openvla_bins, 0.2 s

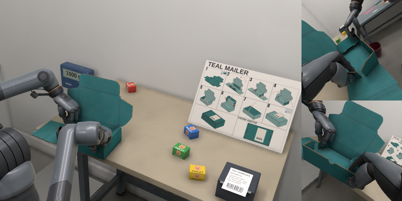R -205 174 1235, -19 72 67, 37 -58 72, 5, tips 17 31 124, 25 62 125, 6 43 75, -13 40 68. L -342 104 1375, -2 91 42, -94 -16 31, 0, tips 11 -39 122, 24 -48 124, 6 -45 63, -14 -43 56. Base. Camera 801, 5 -88 -48

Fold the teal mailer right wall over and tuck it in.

131 124 124 126 131 125 57 129 118 128 128 137 128 128 128 131 128 128 129 129 128 128 128 128 128 0 128 128 128 128 128 128 128 128 128 128 128 128 128 128 128
